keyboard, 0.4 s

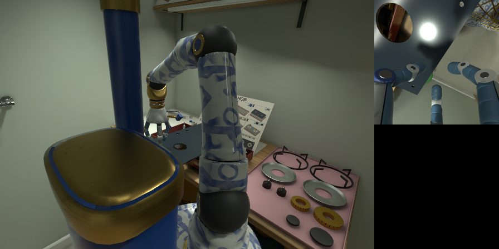R -105 371 709, 1 100 2, -69 2 -72, 42, tips 0 -29 146, 25 14 147, -25 15 147. Base. Camera 527, 2 38 92, 100 -4 0

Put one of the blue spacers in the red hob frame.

B 0 54 0.1
